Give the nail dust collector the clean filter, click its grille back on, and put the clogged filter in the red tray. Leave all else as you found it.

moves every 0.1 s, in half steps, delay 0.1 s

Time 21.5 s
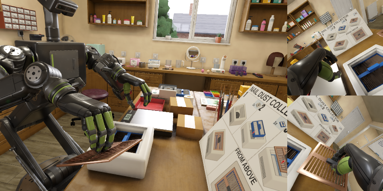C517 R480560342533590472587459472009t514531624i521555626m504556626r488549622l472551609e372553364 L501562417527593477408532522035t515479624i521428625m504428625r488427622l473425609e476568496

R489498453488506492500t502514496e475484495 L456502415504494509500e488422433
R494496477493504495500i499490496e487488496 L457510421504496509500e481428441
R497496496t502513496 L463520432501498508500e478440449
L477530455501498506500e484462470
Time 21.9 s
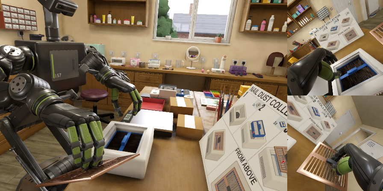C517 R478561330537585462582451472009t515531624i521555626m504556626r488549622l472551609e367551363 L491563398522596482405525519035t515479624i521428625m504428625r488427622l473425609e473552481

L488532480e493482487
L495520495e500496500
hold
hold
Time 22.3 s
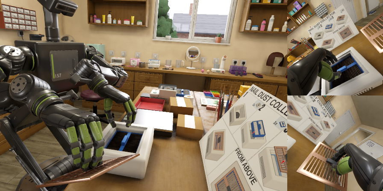C517 R478561331537584462582451471009t515531624i521555626m504556626r488549622l472551609e367551363 L488570391520596483404523518035t515479624i521428625m504428625r488427622l473425609e471546477

hold
L507510503503498507500t500496500i500504500m500504500r500505500l500504500e502490500
L515522503505498517500i500502500m500501500l500505500e506484499
Rt503513496 L519532505508498521500i500504500m500503500l500503500e504486499
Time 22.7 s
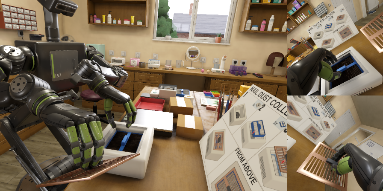C517 R478561331537584462582451471009t515531624i521555626m504556626r488549622l472551609e367551363 L488571391517597483404520518034t515478624i521428625m504429625r488428622l473426609e471546477

L519538505508498521500t500496499i500503499l500502500e504484499
L511536504505498513500t500501500i500501500m500501500e504486499
L505532503501498506500t500495499i500503499m500501499e502494500
L500526502500500502500t500502501i500499501m500501500e500498500
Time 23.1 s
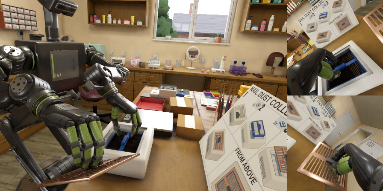C517 R478561331537584462582451471009t515531624i521555626m504556626r488549622l472551609e367551363 L492579392504599489402506516026t515474624i521433625m504431625r488432622l473429609e473543478

L501522504t500496500i500502500m500502500
L499512504t500492498i500504499m500503499
L499508504t500501500i500499500m499500500
Lt500503501i500498500m500499500
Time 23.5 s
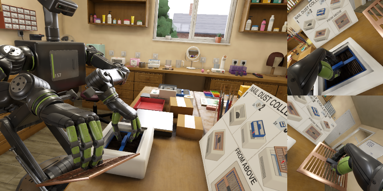C517 R478561331538584462582451471009t515531624i521555626m504556626r488549622l472551609e367551363 L491583392503599489402505517022t515472624i521434625m504433625r488432622l473430609e473543478

Lt500506502m500498501
Lt500500501i500504500m500504500r500505500l500505500
L499504504t500499501i500504500m500504500e502492500
L499502504t500498500i500504500m500505500r500505500l500505500e501490496
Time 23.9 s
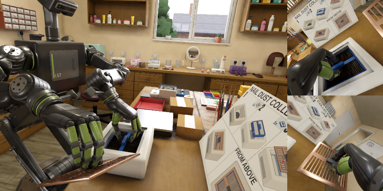C517 R478561331537584462582451471009t515531624i521555626m504556626r488549622l472551609e367551363 L492583392503599489401505516023t515471624i521433625m504433625r488433622l473431609e473543478

Lt500498500i500504500m500504500r500505500l500506500e499496496
Lt500497500i500504500m500504500r500505500l500506500
Li500504500m500505500r500505500l500506500
Lt500496500i500505500m501500500r500505500l500506500
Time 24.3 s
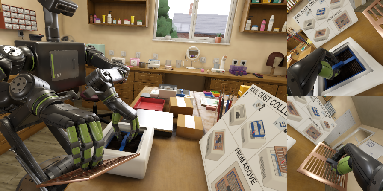C517 R478561331537584462582451471009t515531624i521555626m504556626r488549622l472551609e367551363 L492583392503599489401505516016t515470624i521439625m504439625r488440622l472438610e474541478

Lt500496500i500499500m500499500r500505500l500506500
Lt500496500r500505500l500505500
Rt504514496m500497499 Lt500495500r500505500
Lt500495500
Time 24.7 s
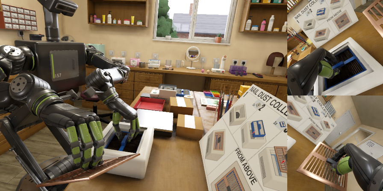C517 R478561331537584462582451471009t515531624i521555626m504556626r488549622l472551609e367551363 L492583392503599489401505516013t515467624i521439626m504439625r488446622l472445610e474541478

Lt500495500
Lt500494500
Lt500497499i500502500m500501500r500495500l500495500
L503500504t500492497i500504499m500503499
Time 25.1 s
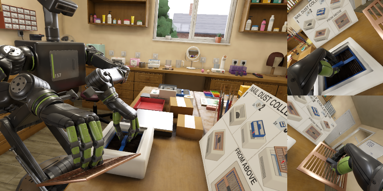C517 R478561331537584462582451471009t516531624i521555626m504556626r488549622l472551609e367551363 L491583392503599489401505516010t515464625i521438626m504438625r488449622l472447610e474541478

L503480504t501487495i500507498m500504499e501482496
L501454504t501485494i500507497m500504498e505458495
L499426506i499508498m500505498r500501500l500501500e510428498
Re500502500 L503414516500500498500t501486495r500501500e516412507
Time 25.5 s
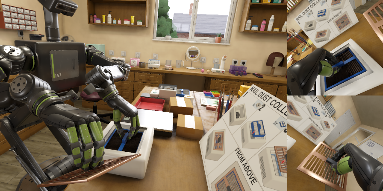C517 R478561331537585462582451471009t516531624i521555626m504556626r488549622l472551609e367551363 L492579392503599489401505516007t515462624i521439625m504439625r488444622l472442610e475537478

L509428547499504496500e538430540
Rt502514496m500498499 L515454581501508496500i500509497m501505498e558464573
L523478603501510496500e566484593
L523494610501510494500
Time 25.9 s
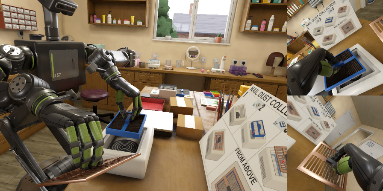C517 R478561330538584462582450471009t516531624i521555626m504556626r488549622l472551609e367551363 L494564401505599488402507519007t515461624i521439626m504439625r488445622l472443610e483522487

L523496612499510494500
L521500612499510494500
L523500612501510494500e535504611
L523500612501508494500e525496613
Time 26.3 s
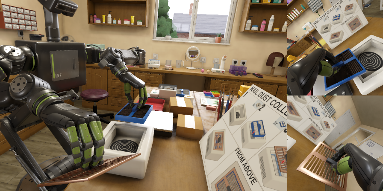C517 R478561331537584462582451471009t516532624i521555626m504556626r488549622l472551609e367551363 L499563425509599487404512526007t515461624i521439625m504439625r488445622l472443610e495523510

L523498612499506496500
L523498610500504500500
L525498609
L525498609503498504500
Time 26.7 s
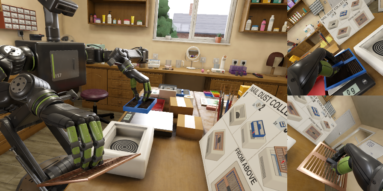C517 R478561331537584462582451471009t516532624i521555626m504556626r488549622l472551609e367551363 L504564449511598486406515531007t515461624i521439625m504439625r488445622l472443610e499523536

L525498609501496506500
L525498609501494506500
L525498611501494506500
L525498609501494508500
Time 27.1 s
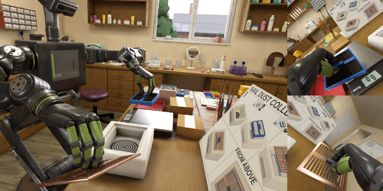C517 R478561331537584462582451471009t516532624i521555626m504556626r488549622l472551609e367551363 L509564473509599487405512528007t515461624i521439625m504439625r488445622l472443610e495525561

L524502607501494508500
L523510601501494508500
L520532584501494506500
L513552561501496504500
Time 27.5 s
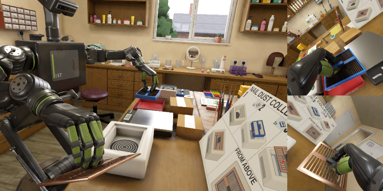C517 R478561331537584462582451471009t516532624i521555626m504556626r488549622l472551609e367551363 L514564493504599488403507525007t515461624i521439625m504439625r488445622l472443610e482527584

L506556533
L501546514
L498524502
L498506500
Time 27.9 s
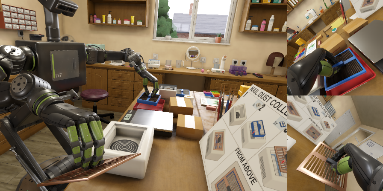C517 R478561331537584462582451471009t516532624i521555626m504556626r488549622l472551609e367552363 L516576505502599488403504523007t515461624i521439625m504439625r488445622l472443610e475529591

Lt502487496
hold
Rt501514496 L498500502500498500500
L503514506497492496500
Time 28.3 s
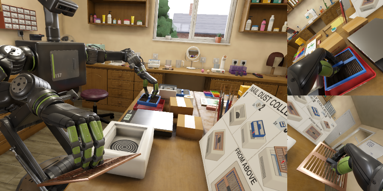C517 R478561331537584462582451471009t516532624i521555626m504556626r488549622l472551609e367552363 L516577505502599489403504523007t516462624i521439625m504439625r488445622l472443610e475529591

L505532507495488493500
L505540507497490493500
L501540504
L498534500
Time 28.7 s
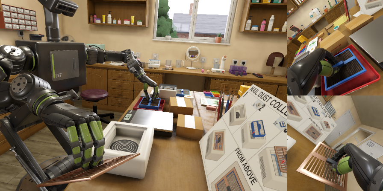C517 R478561331537584462582451471009t515532624i521555626m504557626r488549622l472551609e367552363 L518583506506599487402509516007t516462624i521439625m504439625r488445622l472443610e475531591

L498526500e504500497
L498512500
hold
hold
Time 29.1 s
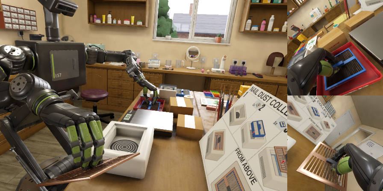C517 R478561331537584462582451471009t515532624i521555626m504557626r488549622l472551609e367551363 L518588506507599487402509516007t516461624i521439626m504439625r488445622l472443610e476532591

L500502500t501491497i499507498m500504499
L500498500t500497499i500502499m500501499
Lt500501500i500499500m500499500r500499500l500499500
L498498502t500503500i500497500m500497500r500496500l500496500
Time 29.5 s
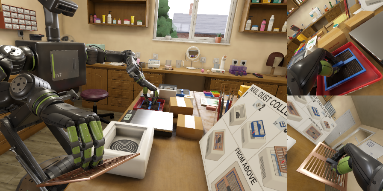C517 R478561331537584462582451471009t515532624i521555626m504557626r488549622l472551609e367552363 L518588506507599487402509516008t515462624i521439626m504438625r488445622l472443610e476532591

L498498502t500505500i500495500m500495500r500494500l500494500
L498494500t500518500i500486500m500486500r500486500l500485500
L498478500t500520499i500490500m500491500r500489500
L498456502t500514500i500495500m500495500r500489500l500489500
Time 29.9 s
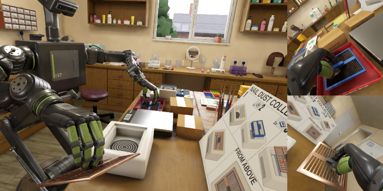C517 R478561331537584462582451471009t515532624i521555626m504557626r488549622l472551609e367552363 L518587506507599487402509516027t516472625i521429626m504429625r487435622l472433610e476532591

L498432502t500503500
L500416502
Rt503514496 L503410506500500498500
L509414515501500496500
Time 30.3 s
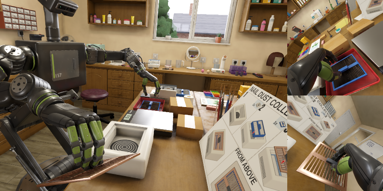C517 R478561331537584462582451471009t515532624i521555626m504557626r488549622l472551609e367551363 L518575506507599487402509516037t516480624i521427626m504427625r487428622l472425610e475529592

L525430534504498489500t499499500
L542450553507494482500
L555474567508492478500
L561490574510492476500
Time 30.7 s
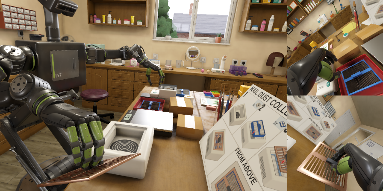C517 R478561331537584462582451471009t515532624i521556626m504557626r488549622l472551609e367551363 L524560513515598490402516514036t515479624i521428626m504427625r487427622l472425610e472526595

L563498578509492474500
L563500576507494474500
L563500576506494479500
L565500577505496483500
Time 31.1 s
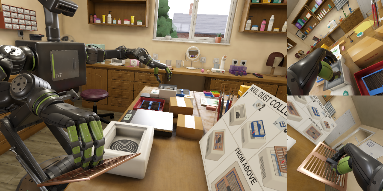C517 R478561331537584462582451471009t515532624i521556626m504557626r488549622l472551609e367551363 L540559532535594498407535510036t515479624i521428626m504427625r487427622l472425610e463526601

L565500577500498492500
L568500579498500498500
L568498579493502505500
L568496579490506510500
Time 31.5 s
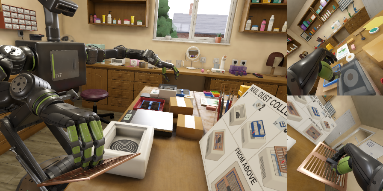C517 R478561331537584462582451471009t515532624i521556626m504557626r488549622l472551609e367551363 L555559550539592499408539509036t515479624i521428626m504427625r487427622l472425610e458526604

L570496579490508514500
L570498579489506516500
L567504577488506514500
L562514572490508514500
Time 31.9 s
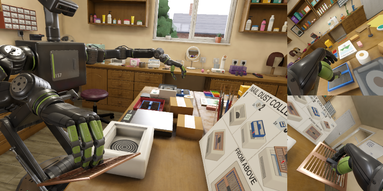C517 R478561331537584462582451472009t515532624i521556626m504557626r488549622l472551609e367551363 L568559565529595490405530511036t515479624i521428626m504427625r487427622l472425610e462526602

Re502500500 L547538554494506511500e543504468
L529556535495502507500
L514554518
L501546506500500500500
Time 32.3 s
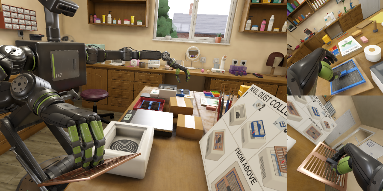C517 R479561331537584462582451472009t515532624i521556626m504557626r488549622l472551609e367552363 L579569577519597483403522513036t515479624i521428626m504427625r487427622l472425610e471528595

L498524502
hold
hold
hold
hold
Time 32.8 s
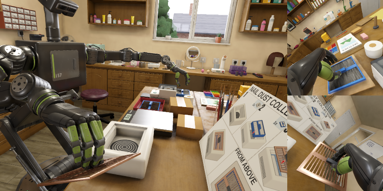C517 R478561331537584462582451471009t515532624i521556626m504557626r488549622l472551609e367552363 L579574578520597483403522513036t515479624i521428626m504427625r487427622l472425610e472529594

hold
L496494499
L495494497
hold
hold
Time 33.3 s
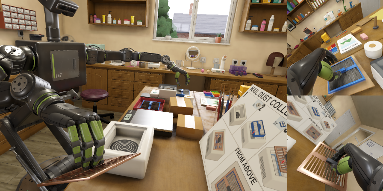C517 R478561331537584462582451471009t515532624i521556626m504557626r488549622l472551609e367552363 L579574577520597483403522513036t515479624i521428626m504427625r487427622l472425610e472529595

hold
L501504504503502507500t500497500i500502500m500501500r500504500l500504500
L505512507507504515500t501493499i500504499m500502499
L508522509508504519500t500498500i500502500m500501500
L508530511508504519500t500493498i500504499m500503499
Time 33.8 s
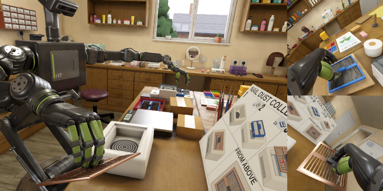C517 R478561331537584462582451472009t515532624i521556626m504557626r488549622l472551609e367552363 L579575578514598485402516515032t515476624i521429625m504428625r487430622l472428610e475529592

L505532507507504513500t499500500i500500501m500500501
L500528502503502506500t500494499i500503500m500501500
L496524501500500502500t500502501i500501500m500502500
L498520498t501498500i500503499
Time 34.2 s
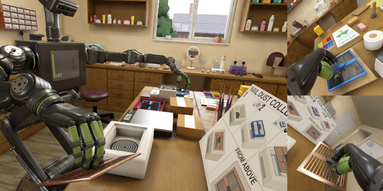C517 R479561331537584462582451471009t515532624i521556626m504557626r488549622l472551609e367552363 L580583580504599489402506518027t515472624i521431626m504429625r488431622l472429610e481531585

L498510498t500504501i500499500m500502500
Rt503515495i499491497m500498499 L498506500i500499500
hold
Lt500504501
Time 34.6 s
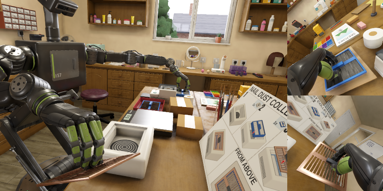C517 R478561331537584462582451471009t515532624i521556626m504557626r488549622l472551609e367552363 L580585580504599488402506518024t515472624i521433625m504432625r488431622l472429610e481532585

L498504500t500499501i500504500m500505500r500506500l501506499
Rt502513496i499488496 L498502500t500498501
L498500500t500497500m500505500r500506500
L498500500t501496500i500504500m500505500r500506500l500505500
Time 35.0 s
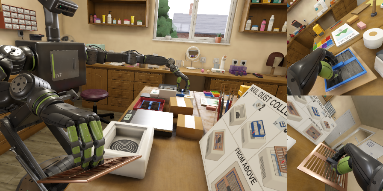C517 R478561331537584462582451471009t516533623i521557627m504557626r488549622l472551609e367552363 L580585580503599488402505518021t514471624i521435625m504435625r487435622l473434609e481532585

Lt501495500i500504500m500505500r500506500
Li500504500m500505500r500506500l500504500
Lt500495500i500504500m500505500r500506500l500504500
Lt500494500i500504500m500501500r500506500l500504500
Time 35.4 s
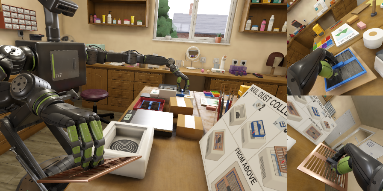C517 R478561331537584462582451471009t516533623i520557627m504557626r488549622l472551609e367552363 L580584580503599488402505518014t515469625i521439625m504440625r487441622l473438609e481532585

Li500504500r500505500l500504500
Lt500498499i500501500m500501499r500502499l500505500
Lt501493498i500503499m500504499
Lt501488496i499506498m500505498r500499500
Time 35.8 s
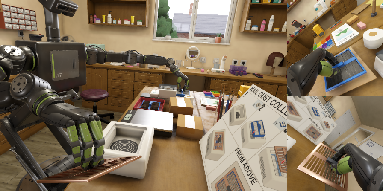C517 R478561331537584462582451471009t516533623i520557627m504557626r488549622l472551609e367552363 L580584580503599488402505518009t515466625i521441626m504441626r487448622l472443609e481532585

Lt501484495i499507497m500506498
hold
L498494502i500507497m500506498r500501500
L498476502
L498452500i500508498
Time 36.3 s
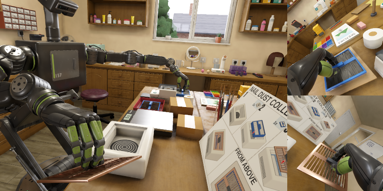C517 R478561331537584462582451471009t516533623i520557627m504557626r488549622l472551609e367552363 L580584580503599488402505518007t515464625i521442625m504442626r487447622l472446609e481532585

L496426501
L496410501
Re502500500 L498402498e502464498
L495404495502500498500
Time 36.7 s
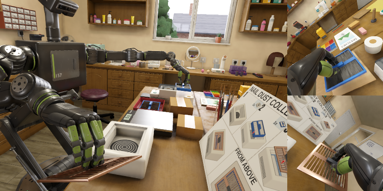C517 R478561331537584462582451471009t516533623i520557627m504557626r488549622l472551609e367552363 L580571580503599488402506518007t515464625i521442626m503442626r487448622l472446609e481528585

L485412476503498493500
L473426456502498491500
Rt501513496 L461452434502498487500
L454478419503498483500
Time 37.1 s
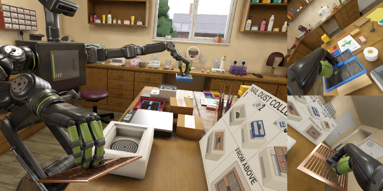C517 R479561331537584462582451471009t516533623i520557627m504557626r488549622l472551609e367552363 L578553575507599490402509517007t515464625i521442626m503442626r487448622l472446609e478522589

L451496410503498481500
L449498404502498479500
L447498400502498479500
L445498400502498479500
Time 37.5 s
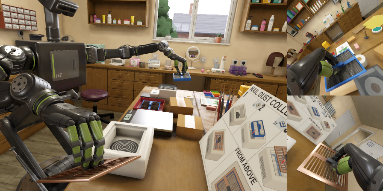C517 R478561331537584462582451471009t515533623i520556627m504557626r488549622l472551609e367552363 L569550556522597493404523515007t515464625i521442626m503442626r487448622l472446609e469525597

L447498400500498480500
L447500402501498482500
L449498404499500486500
L449498404498500488500e529496472
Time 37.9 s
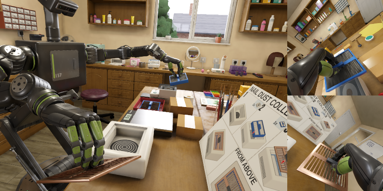C517 R478561331537584462582451471009t515533623i520556627m504557626r488549622l472551609e367552363 L558550534537593495408537514007t515464625i521442626m503442626r487448622l472446609e469526597

L452498405499502492500e535492469
L452498405497506494500e540492462
L452498407494508499500e539494460
L452498407493508503500
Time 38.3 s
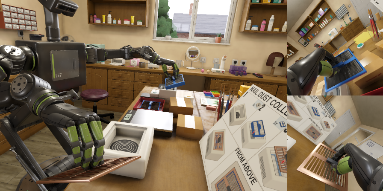C517 R478561331537584462582451471009t515533623i520556627m504557626r488549622l472551609e367552363 L550550515543590494411543515007t515464625i521442626m503442626r487448622l472446609e476525590

L452498407494510503500
L452498407494510503500
L452498407493510503500
L452498407493510503500e540492429
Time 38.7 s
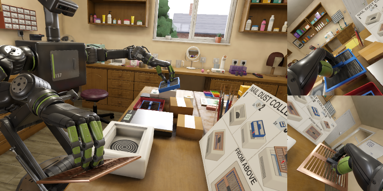C517 R478561331537584462582451471009t515533623i520556627m504557626r488549622l472551609e367552363 L538551492541590486412543519007t515464625i521442626m503442626r487448622l472446609e486524579

L452498407493508503500e537488428
L452496407493508503500
L452498407494510503500
L454498407495510505500
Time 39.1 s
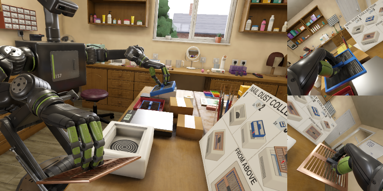C517 R478561331537584462582451471009t515533623i520556627m504557626r488549622l472551609e367552363 L528550470537590478412542523007t515464625i521442626m503442626r487448622l472446609e494522563

R498496502 L454496409495506505500e521494405
L454496409497504507500e514486400
L454496407500502510500
L454498407502498512500
